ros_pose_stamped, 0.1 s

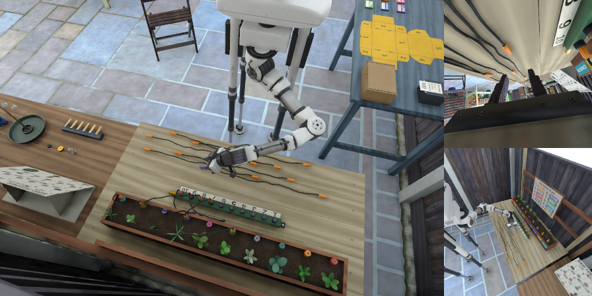R 658 -143 89, -3 -71 -70, 99 -14 9, 41. Base. Camera 1146 114 1151, -48 -16 -86, -29 96 -2
pose: {position: {x: 0.6578, y: -0.1428, z: 0.0892}, orientation: {x: 0.707, y: 0.593, z: -0.261, w: 0.282}}
gripper: {position: 0.0415}
base: {forward: 0.0000, left: 0.0000, turn_left: 0.000}

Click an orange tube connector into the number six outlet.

pose: {position: {x: 0.6557, y: -0.1501, z: 0.0657}, orientation: {x: 0.657, y: 0.631, z: -0.287, w: 0.297}}
base: {forward: 0.0002, left: 0.0001, turn_left: 0.000}
